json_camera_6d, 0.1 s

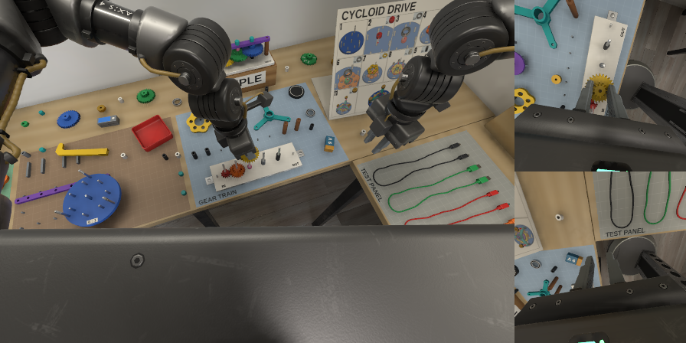R 296 -71 590, 0 42 91, 41 83 -38, 24. L -22 -56 593, 24 33 91, 31 86 -40, 26. Base. Camera 627, 0 -42 -91
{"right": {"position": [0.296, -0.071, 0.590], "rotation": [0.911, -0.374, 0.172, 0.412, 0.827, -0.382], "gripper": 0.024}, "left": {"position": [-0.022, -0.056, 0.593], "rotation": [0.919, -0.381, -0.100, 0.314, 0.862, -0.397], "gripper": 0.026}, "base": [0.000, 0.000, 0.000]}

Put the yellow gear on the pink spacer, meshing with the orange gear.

{"right": {"position": [0.296, -0.071, 0.590], "rotation": [0.911, -0.374, 0.172, 0.412, 0.827, -0.383], "gripper": 0.024}, "left": {"position": [-0.021, -0.054, 0.599], "rotation": [0.918, -0.383, -0.102, 0.315, 0.862, -0.397], "gripper": 0.000}, "base": [0.000, 0.000, 0.000]}
